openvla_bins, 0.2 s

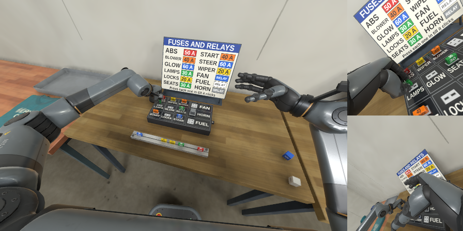R 227 -89 397, -98 -5 18, 16 -72 68, 96, tips 17 -13 122, 29 106 123, 6 107 125, -18 107 121. L -89 -88 730, 5 58 81, -26 79 -55, 2, tips 16 -35 123, 24 -54 125, 6 -54 124, -14 -43 56. Base. Camera 583, 0 -65 -76

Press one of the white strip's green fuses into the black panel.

128 128 128 128 128 128 255 128 128 128 128 128 128 128 128 128 128 128 128 130 128 128 125 128 128 0 128 128 128 128 128 128 128 128 128 128 128 128 128 128 128
